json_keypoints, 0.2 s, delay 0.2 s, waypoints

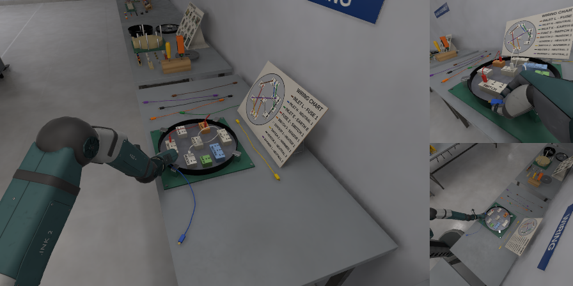R 685 -337 49, 72 18 -67, 24 -97 0, 1, tips 15 35 124, 16 59 125, 6 43 68. Base. Camera -102 -298 766, 73 -24 -65, -31 -95 0
{"arm": {"points": [598.6, -358.8, 128.9, 682.9, -326.9, 49.0, 688.0, -347.5, 49.0], "thumb": [15.4, 35.1, 124.5], "index": [15.8, 59.1, 125.1], "middle": [6.1, 43.5, 68.4]}, "base": [0.0, 0.0, 0.000]}

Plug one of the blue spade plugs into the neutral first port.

{"arm": {"points": [604.5, -364.4, 172.4, 683.9, -335.6, 86.6, 689.6, -354.7, 87.8], "thumb": [15.0, 47.1, 120.7], "index": [17.4, 46.6, 121.1], "middle": [6.2, 43.9, 66.0]}, "base": [-0.5, 0.0, 0.001]}
